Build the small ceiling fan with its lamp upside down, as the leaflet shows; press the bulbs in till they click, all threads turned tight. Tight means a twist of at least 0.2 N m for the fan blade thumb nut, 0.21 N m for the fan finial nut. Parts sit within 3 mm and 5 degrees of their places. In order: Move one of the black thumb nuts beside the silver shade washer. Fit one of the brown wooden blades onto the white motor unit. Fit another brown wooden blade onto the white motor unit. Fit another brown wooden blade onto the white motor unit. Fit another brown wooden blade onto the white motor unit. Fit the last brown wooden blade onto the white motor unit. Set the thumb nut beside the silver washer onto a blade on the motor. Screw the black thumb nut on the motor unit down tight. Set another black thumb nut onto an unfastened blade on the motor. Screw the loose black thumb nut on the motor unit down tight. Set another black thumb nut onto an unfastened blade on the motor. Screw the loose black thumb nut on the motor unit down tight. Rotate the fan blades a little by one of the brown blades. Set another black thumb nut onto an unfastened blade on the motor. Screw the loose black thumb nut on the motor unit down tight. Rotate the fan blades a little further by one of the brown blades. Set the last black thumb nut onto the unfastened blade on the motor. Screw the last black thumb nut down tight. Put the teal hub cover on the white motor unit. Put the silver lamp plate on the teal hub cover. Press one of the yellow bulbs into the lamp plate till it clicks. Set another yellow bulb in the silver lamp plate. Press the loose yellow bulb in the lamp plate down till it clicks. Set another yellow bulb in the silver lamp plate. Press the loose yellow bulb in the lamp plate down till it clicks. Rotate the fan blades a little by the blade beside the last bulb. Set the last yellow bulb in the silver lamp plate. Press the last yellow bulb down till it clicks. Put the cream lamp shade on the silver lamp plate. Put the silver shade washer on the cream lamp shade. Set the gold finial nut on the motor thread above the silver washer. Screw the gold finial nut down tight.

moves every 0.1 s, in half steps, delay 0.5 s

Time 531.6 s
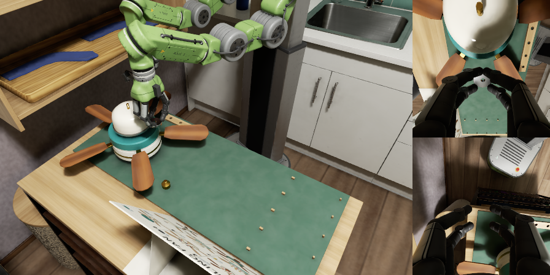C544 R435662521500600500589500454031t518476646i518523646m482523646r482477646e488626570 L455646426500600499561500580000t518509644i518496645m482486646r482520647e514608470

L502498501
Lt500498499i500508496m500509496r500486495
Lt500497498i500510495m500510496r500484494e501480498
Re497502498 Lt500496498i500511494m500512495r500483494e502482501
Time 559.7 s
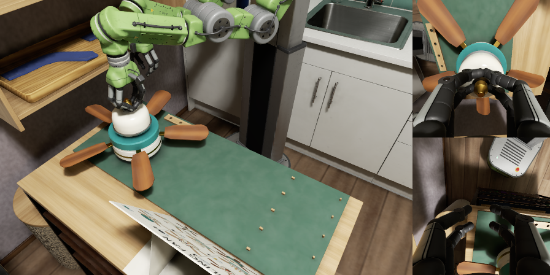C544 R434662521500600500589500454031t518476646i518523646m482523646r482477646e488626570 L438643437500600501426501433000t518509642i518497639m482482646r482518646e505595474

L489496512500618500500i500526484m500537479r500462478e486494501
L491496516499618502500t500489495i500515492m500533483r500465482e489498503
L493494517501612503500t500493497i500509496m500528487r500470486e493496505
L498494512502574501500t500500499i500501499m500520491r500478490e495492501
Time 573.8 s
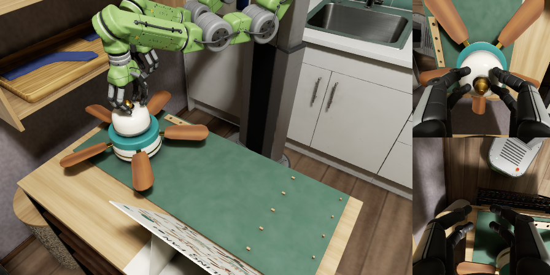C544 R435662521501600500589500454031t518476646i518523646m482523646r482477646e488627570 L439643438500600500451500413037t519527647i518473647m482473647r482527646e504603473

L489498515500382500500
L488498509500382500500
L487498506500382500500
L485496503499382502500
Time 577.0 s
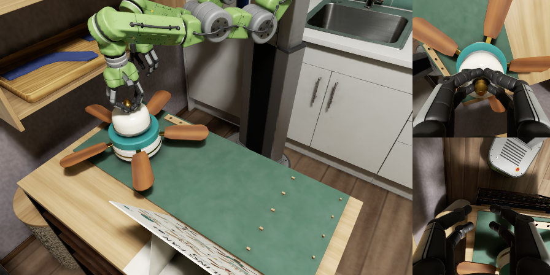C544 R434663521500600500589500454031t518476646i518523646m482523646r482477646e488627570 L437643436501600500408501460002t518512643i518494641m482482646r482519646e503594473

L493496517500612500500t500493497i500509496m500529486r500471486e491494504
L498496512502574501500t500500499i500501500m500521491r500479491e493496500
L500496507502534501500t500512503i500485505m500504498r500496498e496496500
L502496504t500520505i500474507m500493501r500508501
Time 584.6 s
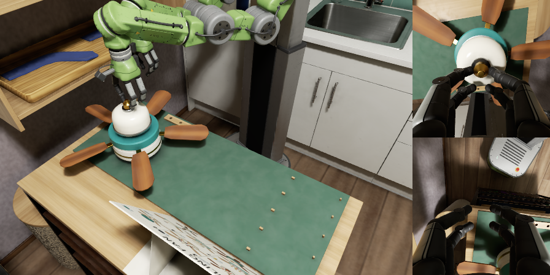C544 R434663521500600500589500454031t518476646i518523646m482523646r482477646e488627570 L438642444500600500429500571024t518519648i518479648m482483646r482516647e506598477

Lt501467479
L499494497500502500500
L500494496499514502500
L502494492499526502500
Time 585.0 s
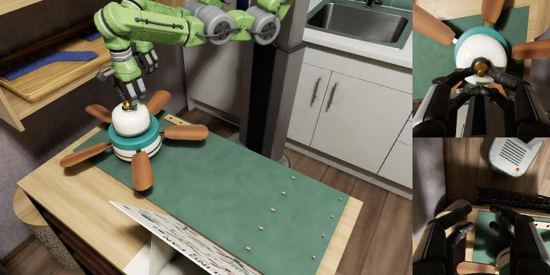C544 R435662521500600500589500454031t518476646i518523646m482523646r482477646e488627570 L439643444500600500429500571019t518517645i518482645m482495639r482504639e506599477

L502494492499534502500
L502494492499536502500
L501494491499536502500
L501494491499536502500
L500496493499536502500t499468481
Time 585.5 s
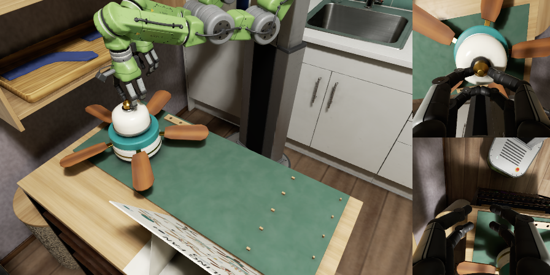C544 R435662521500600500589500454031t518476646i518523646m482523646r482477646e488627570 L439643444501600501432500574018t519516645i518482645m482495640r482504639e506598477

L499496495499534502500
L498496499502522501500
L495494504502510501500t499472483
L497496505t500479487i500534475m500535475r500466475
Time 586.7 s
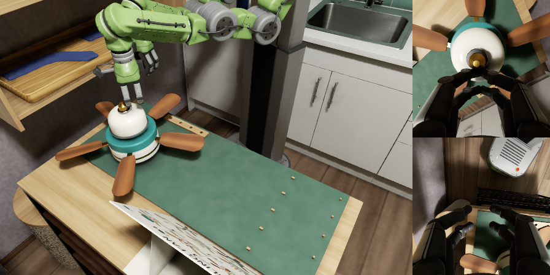C544 R435662521500600500589500454031t518476646i518523646m482523646r482477646e488627570 L440643441500600500472500596000t519504642i518494642m482494642r482505642e507596476

Li500483501
Li500493500
Li500507500
Li500512500
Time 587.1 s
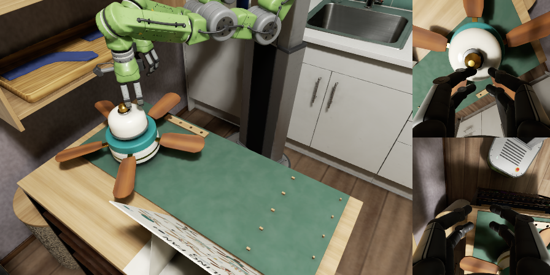C544 R435662521500600500589500454031t518476646i518523646m482523646r482477646e488627570 L440642442500600500472500596019t518519646i518484646m482483646r482517646e507596477

hold
Li500507500
L502498501500496500500i500506499
L499500506500472500500i500507499
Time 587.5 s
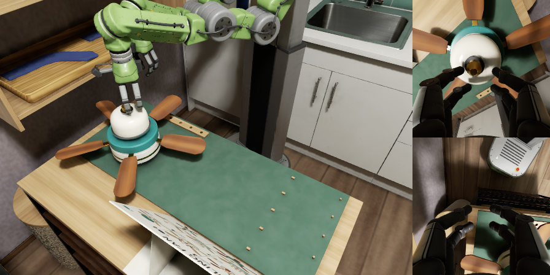C544 R434663521501600500589500454031t518476646i518523646m482523646r482477646e488627570 L439643441500600500472500596050t518527647i518460647m482473647r482527647e507595476

L497500510500446500500
L498498512500434500500i500506499
L498496512500438500500
L499498509500462500500i500504499
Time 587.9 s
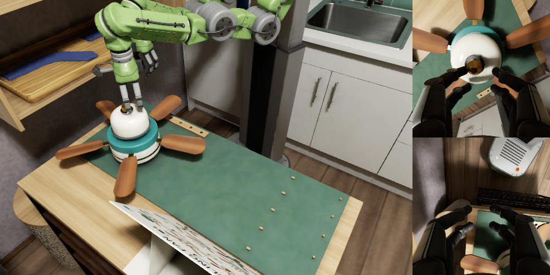C544 R435662521500600500589500454031t518476646i518523646m482523646r482477646e488627570 L440643442500600500472500596042t518527647i518468647m482473647r482527647e507595477

L501498503500486500500
hold
hold
L499500486t500496500i500501500m500504500r500497500
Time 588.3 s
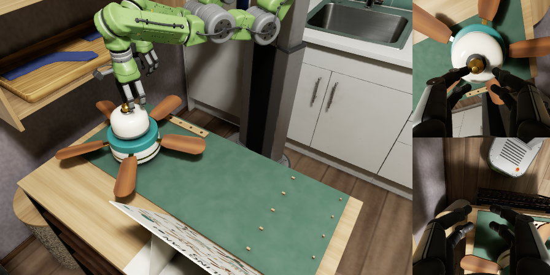C544 R434663521500600500589500454031t518476646i518523646m482523646r482477646e488627570 L439643443500600500442500582038t518527647i518473647m482473647r482527647e506597477

L496498475t500491500i500499500m500509500r500491500
L498498480t500487500m500513500r500487500
Lt500496499i500502500m500503499r500497499
Lt500491495i500518495m500514494r500486494
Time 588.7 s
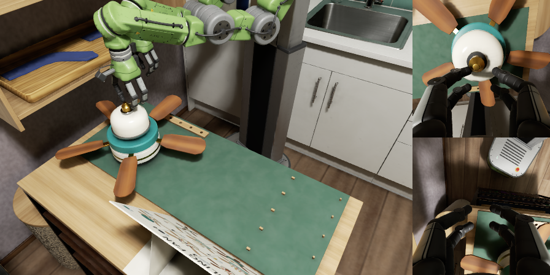C544 R434662521500600500589500454031t518476646i518523646m482523646r482477646e488627570 L438643444500600500429500570035t518527647i518475646m482473647r482527647e506598477

L506498501500502500500t500478489i500536485m500529484r500471484
L505498499500514500500t500466480i500547470m500542470r500458471
L506496497499528502500t500464477i500547467m500535473r500466474
L506496497499534502500t500463476i500548466m500535473r500466474
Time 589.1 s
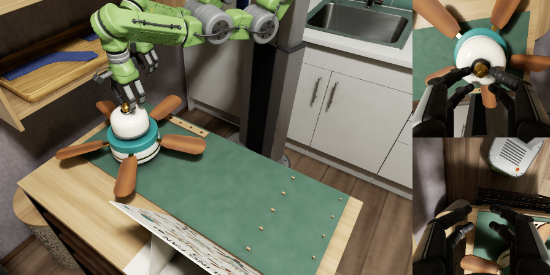C544 R434663521500600500589500454031t518476646i518523646m482523646r482477646e488627570 L437643440500600501429500571028t518519647i518475646m482481647r482520647e504597475

L506496497500534500500t499463477m500534475r500466475
L506494494500534500500
L506494494499534502500m500534474
L506496494499536502500
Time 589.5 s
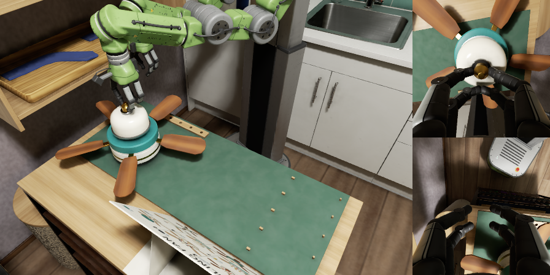C544 R434662521500600500589500454031t518476646i518523646m482523646r482477646e488627570 L438643440501600501432500574019t519517646i518482645m482495640r482505640e504597475

L506496494499534502500
L505494496500522500500
hold
hold
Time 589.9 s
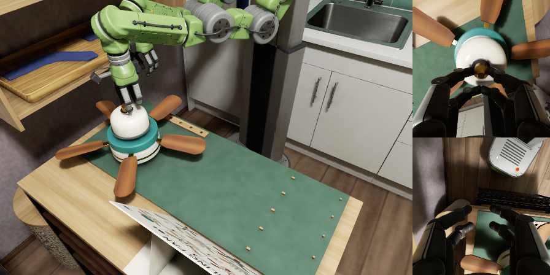C544 R434662521500600500589500454031t518476646i518523646m482523646r482477646e488627570 L438643439501600501452500588019t520517645i518482645m482496641r482505641e505596474

hold
hold
L508494502499500502500
hold
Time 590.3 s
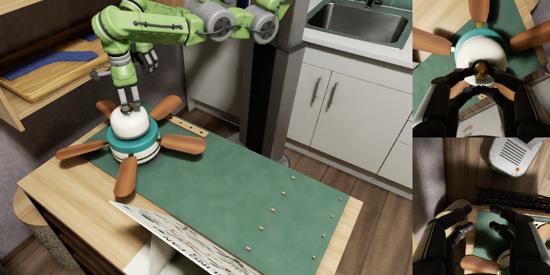C544 R434663521500600500589500454031t518476646i518523646m482523646r482477646e488627570 L439643438501600501471500596019t520517645i518481645m482496641r482505641e506594474

hold
Li501548466r500466474
Lt500480491i501528487m500519489r500481489
Lt500499500i500501500m500501500r500499500
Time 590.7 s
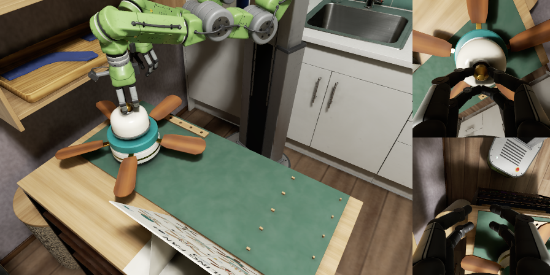C544 R434663521501600500589500454031t518476646i518523646m482523646r482477646e488627570 L438643438501600501473500596018t519516645i518482645m482496641r482505641e505594474

Lt500501500i500499500m500499500r500501500
Lt500501500i500499500r500501500
Lt500501499i500499499m500499499r500501499
Lt500501499i500499500m500499500r500501500
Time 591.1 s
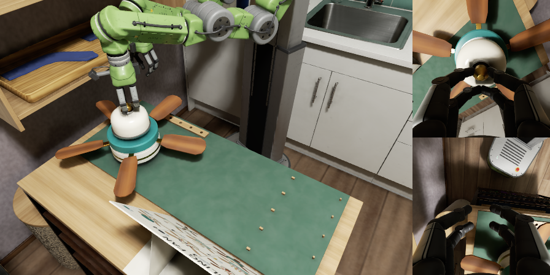C544 R434663521501600500589500454031t518476646i518523646m482523646r482477646e488627570 L438643438500600500473500596018t519516645i518482645m482496641r482505641e506594474

Lt499506500i500493500m500487503r500512503
Lt499508500i500492501m500484504r500515504
L502500501i500494501m500485504r500515504
Lt500502500i500499500m500490502r500510502
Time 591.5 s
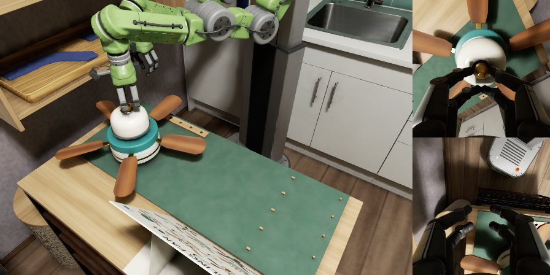C544 R435662521500600500589500454031t518476646i518523646m482523646r482477646e488627570 L439643438500600500473500596025t519520646i518479646m482493642r482507642e506594474

Li500501500r500506501
Lm500497501
hold
hold
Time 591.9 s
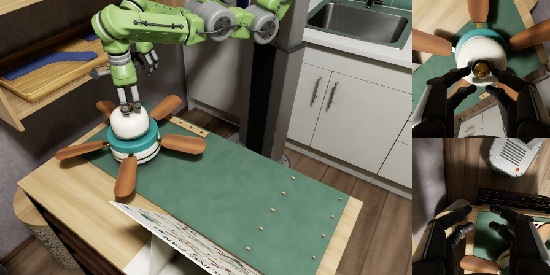C544 R434663521500600500589500454031t518476646i518523646m482523646r482477646e488627570 L439643438500600500473500596038t519527646i518473646m482481645r482519645e506594474

L502490501t500506500i500494500m500493500r500507500
L502478501t500510500i500489500m500489500r500512500
L503460502e493484496
L504446500e491478495
L509436496500496500500m500497500
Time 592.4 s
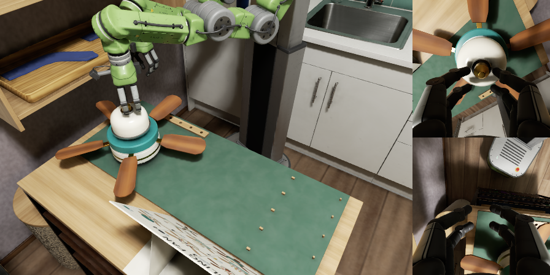C544 R435662521500600500589500454031t518476646i518523646m482523646r482477646e488627570 L439643438500600500473500596039t519528646i518473646m482474647r482526646e506594474

L518432492500492500500
L535448483500484500500
L554470471500474500500
L574496459501464498500
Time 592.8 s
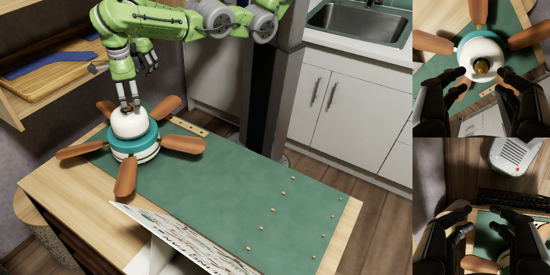C544 R434663521500600500589500454031t518476646i518523646m482523646r482477646e488627570 L439637438500600500473500596057t519537646i518464646m482464647r482537646e505592474

L588514451501458498500
L595524446501454498500
L595526446501454498500
L587524453501458498500
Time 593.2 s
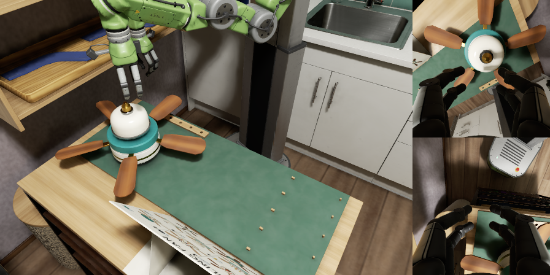C544 R434663521501600500589500454031t518476646i518523646m482523646r482477646e488627570 L444625435499600500464500593059t519537646i518462646m482462647r482538646e507585473

L573520461498464499500
L551514472498474499500
L533508482501484498500
L516502493501492498500
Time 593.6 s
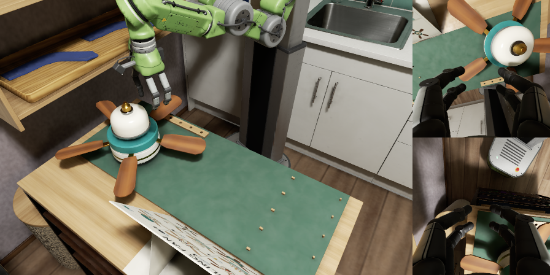C544 R435662521501600500589500454031t518476646i518523646m482523646r482477646e488627570 L462628424500600500436499577059t519537646i518462646m482462647r482538646e518589470

hold
hold
L502498504
hold
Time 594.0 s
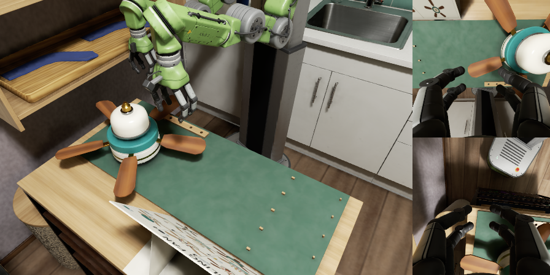C544 R435662521500600500589500454031t518476646i518523646m482523646r482477646e488627570 L476632416499600500420499560059t519537646i518462646m482462647r482538646e527594469

hold
hold
hold
hold
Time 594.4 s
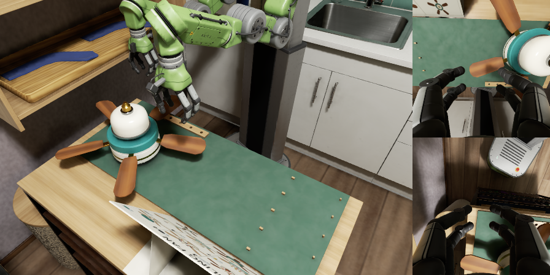C544 R434663521500600500589500454031t518476646i518523646m482523646r482477646e488627570 L477632415500600501419500558059t519537646i518462646m482462647r482538646e528594468

hold
hold
hold
hold
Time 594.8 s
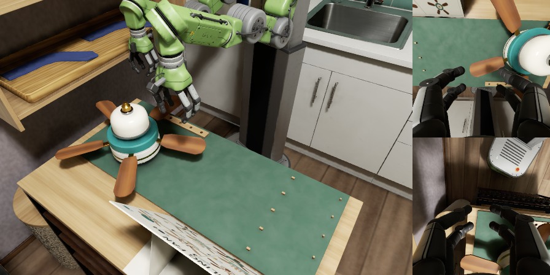C544 R435662521500600500589500454031t518476646i518523646m482523646r482477646e488627570 L477632415500600501419500558059t519537646i518462646m482462647r482538646e528594468

hold
hold
hold
hold
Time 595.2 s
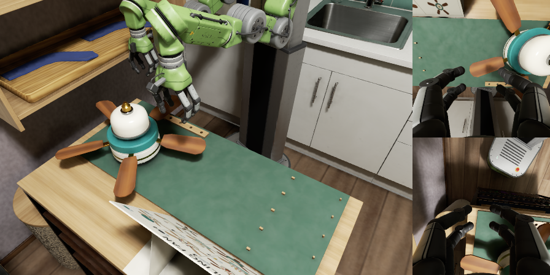C544 R435662521500600500589500454031t518476646i518523646m482523646r482477646e488627570 L477632415500600501419500558059t519537646i518462646m482462647r482538646e528594468

done
